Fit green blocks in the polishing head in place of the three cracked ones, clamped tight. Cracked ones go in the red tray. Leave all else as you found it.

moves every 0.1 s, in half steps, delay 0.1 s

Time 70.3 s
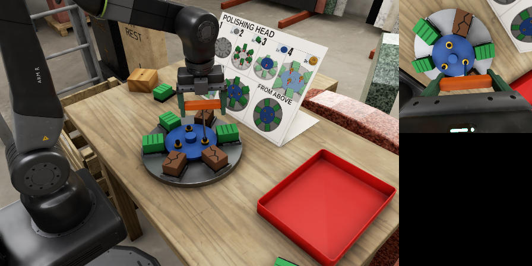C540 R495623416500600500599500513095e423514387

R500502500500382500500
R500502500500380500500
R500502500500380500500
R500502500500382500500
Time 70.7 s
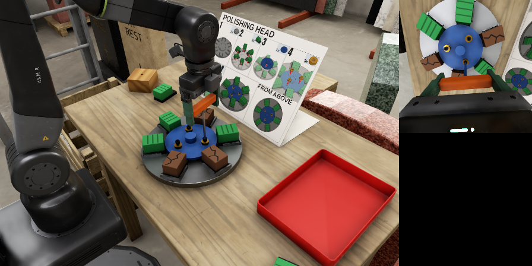C540 R495623416500600500553500585095e423514387

R500502500500382500500
R500502500500380500500
R500502500501380498500
R500502500501380498500
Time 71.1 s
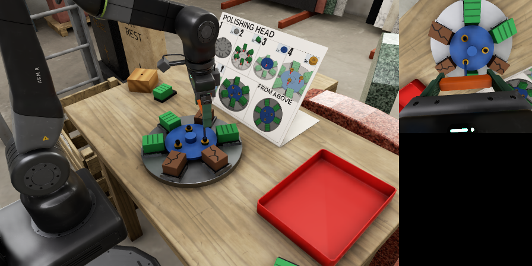C540 R495623416500600500468500595095e423514387

R499502502500382500500
R499502502500382500500
R499502502502380501500
R500502500502380501500
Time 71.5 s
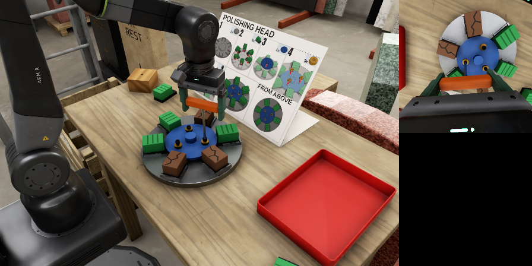C540 R495623416500600500403500525095e423514387

R499502502502382501500
R499502502501382498500
R497502500501380498500
R499502502502380501500
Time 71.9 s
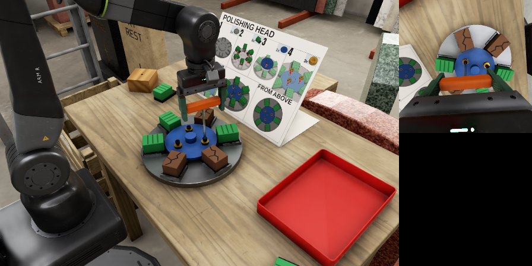C540 R495623416500600500419500441095e422514387

R499502502502380501500
R499502502502380501500
R497502500500382500500
R497500500500390500500
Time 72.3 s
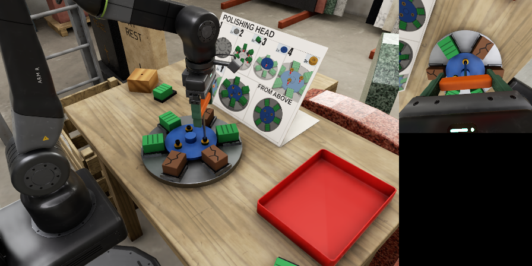C540 R495623416500600500484500401095e423514387

R497492500502430501500
R498486499502482501500
R497482500502542501500
R497486500500590500500
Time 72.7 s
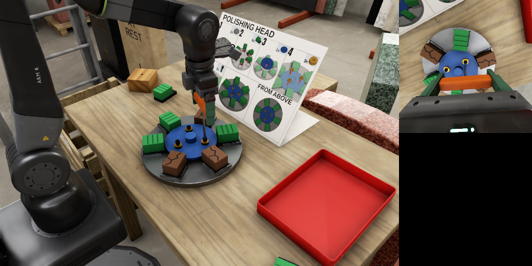C540 R495621416500600500534500406095e422514387

R500492500500610500500
R500496500500614500500
R498498499500614500500
R498500499498614499500
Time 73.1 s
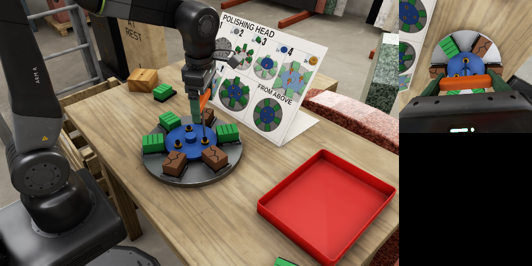C540 R495619416500600500460500408095e421514386

R498500499498614499500
R500498500500614500500
R498498499502614501500
R498500499500614500500
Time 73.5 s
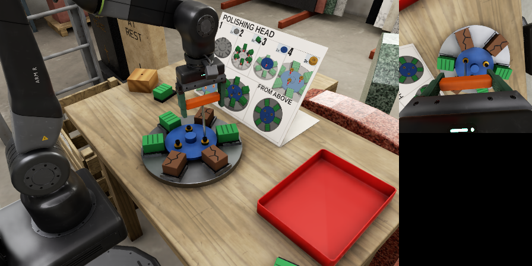C540 R495619416500600500404500470095e421514386

R498500499500614500500
R497498500500614500500
R498498499500614500500
R500498500500614500500
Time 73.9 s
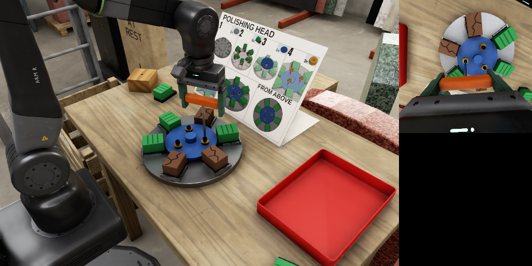C540 R495620416500600500415500553095e421514386

R500500500500614500500
R497500500500614500500
R497498500500614500500
R498498499500614500500
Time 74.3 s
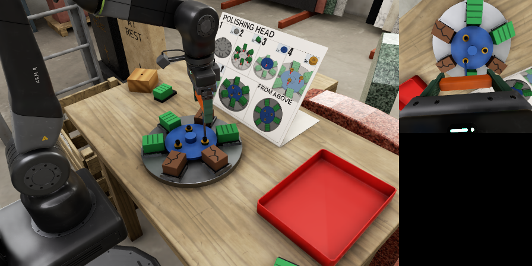C540 R495620416500600500496500600095e421514386

R498498499500614500500
R500498500501614498500
R500498500501614498500
R498500499500614500500
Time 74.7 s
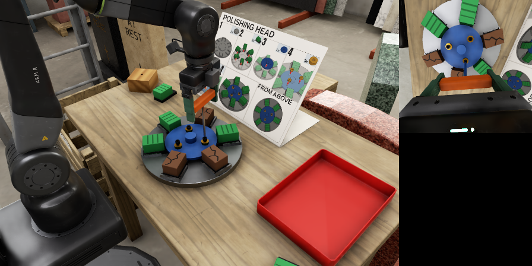C540 R495619416500600500565500576095e421514386

R498502499500614500500
R498502499500610500500
R497504500500582500500
R497508500500550500500
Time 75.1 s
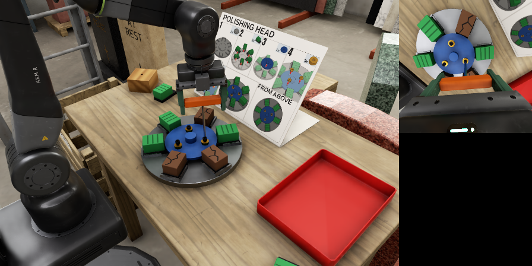C540 R495620416500600500600500494095e422514386

R498512499500524500500
R498512499
R498508499
hold
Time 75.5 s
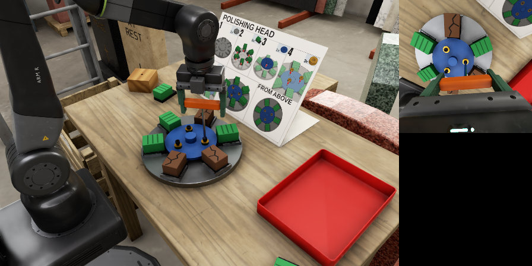C540 R495622416500600500597500478095e422514387

hold
R499502502500452500500
R499502502500402500500
R500502500500384500500
